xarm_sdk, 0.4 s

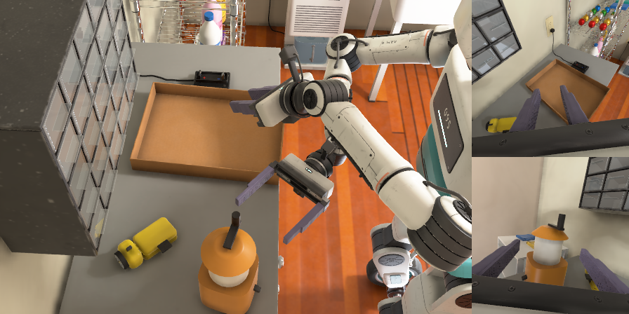R 513 150 182, 64 76 0, 76 -64 0, 128. L 565 -27 363, 54 -54 -64, -70 -71 0, 42. Camera 542 760 1215, 3 -60 -80, -100 -6 0
right.set_servo_cartesian([513.1, 149.9, 182.4, 25.3, -89.9, -155.4])
right.set_gripper_position(850)
left.set_servo_cartesian([564.9, -27.0, 363.4, -180.0, -50.1, -44.8])
left.set_gripper_position(280)

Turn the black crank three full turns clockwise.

right.set_servo_cartesian([559.7, 206.5, 173.3, 40.0, -89.9, -170.1])
left.set_servo_cartesian([565.2, -26.7, 363.2, -180.1, -50.1, -44.8])
